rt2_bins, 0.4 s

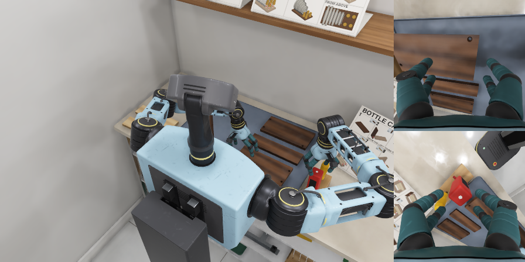R 494 -193 253, 0 0 -100, -70 71 0, 55, tips 18 -35 131, 19 36 131, -19 36 131, -19 -36 131. L 518 149 133, 1 -20 -98, 2 98 -20, 95, tips 19 56 131, 19 -56 131, -19 -56 131, -19 56 131. Base. Camera -380 -375 1291, 53 47 -71, 60 -80 -8

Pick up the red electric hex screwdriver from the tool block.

0 127 129 101 127 127 128 128 128 128 128 128 128 128 128 128 128 128 128 128 128 128 128 128 128 128 36 128 128 128 128 128 128 128 128 128 128 128 128 128 128 128
